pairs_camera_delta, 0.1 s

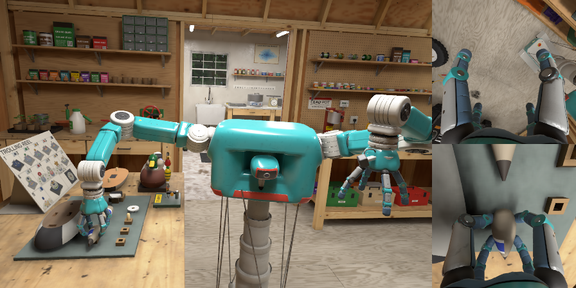R -412 296 964, -4 97 22, 78 17 -60, 46, tips 0 -29 122, 30 0 122, 0 30 122, -29 0 122. L 383 131 688, -4 97 22, -99 -7 12, 126, tips 0 73 123, 73 0 123, 0 -73 123, -73 0 123. Base. Camera 569, 4 -97 -23

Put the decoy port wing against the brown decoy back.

R: position x=+0 y=-10 z=-2 grip=-15 thumb thumb_x=+0 thumb_y=+20 thumb_z=-9 index index_x=-29 index_y=+0 index_z=-15 middle middle_x=+0 middle_y=-30 middle_z=-14 ring ring_x=+30 ring_y=+0 ring_z=-15 | base forward=+0 left=+0 turn_left=+0.0
